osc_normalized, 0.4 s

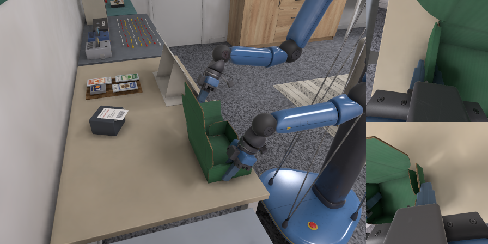R 623 -144 922, 50 29 -81, 1 -94 -33, 0. L 619 163 821, 50 0 -87, 2 -100 1, 13. Base. Camera 902 725 1492, -19 -79 -58, -97 24 -1

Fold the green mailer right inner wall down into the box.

[-0.010, 0.317, 0.068, -0.236, -0.173, -0.056, 0.15, 0.000, 0.000, 0.000, 0.000, 0.000, 0.000, 0.92, 0.000, 0.000, 0.000]
